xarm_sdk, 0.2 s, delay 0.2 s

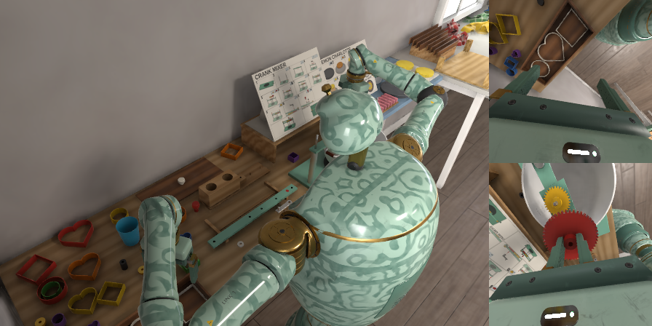R 399 -519 1137, 0 2 -100, -98 19 0, 23. L 256 415 1117, 0 1 -100, -86 -50 0, 110. Base. Camera -276 655 1943, 56 -51 -65, -67 -74 0
right.set_servo_cartesian([399.0, -518.7, 1137.0, 179.8, 0.9, -100.9])
right.set_gripper_position(177)
left.set_servo_cartesian([255.8, 415.5, 1117.5, 180.0, 0.5, -59.9])
left.set_gripper_position(850)
base.move(0.0, 0.0, 0.0)

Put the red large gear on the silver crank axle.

right.set_servo_cartesian([419.7, -595.1, 1140.9, 180.1, 0.4, -104.5])
right.set_gripper_position(0)
left.set_servo_cartesian([256.1, 415.7, 1117.5, 180.0, 0.5, -59.8])
base.move(0.0, -0.3, 0.0)
